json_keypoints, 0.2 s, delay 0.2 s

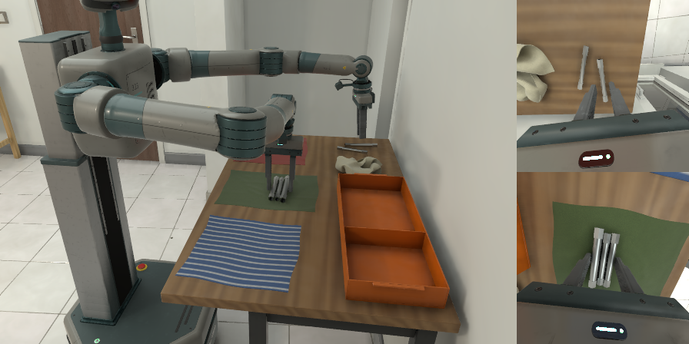R 547 -16 19, -1 0 -100, -100 3 1, 57. L 828 382 55, 10 0 -100, -12 99 -1, 30. Base. Camera 639 -1117 625, -13 88 -45, 99 14 -1
{"right": {"points": [547.8, -15.2, 138.6, 585.7, -17.0, 18.4, 508.5, -14.3, 18.8]}, "left": {"points": [816.2, 382.8, 174.9, 824.7, 407.3, 55.1, 830.6, 357.6, 55.8]}, "base": [0.0, 0.0, 0.000]}

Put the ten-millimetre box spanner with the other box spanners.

{"right": {"points": [547.9, -16.6, 138.7, 583.7, -17.3, 18.4, 510.7, -14.9, 18.9]}, "left": {"points": [821.4, 382.1, 136.1, 829.9, 407.2, 16.4, 834.8, 357.4, 16.7]}, "base": [0.0, 0.2, 0.000]}
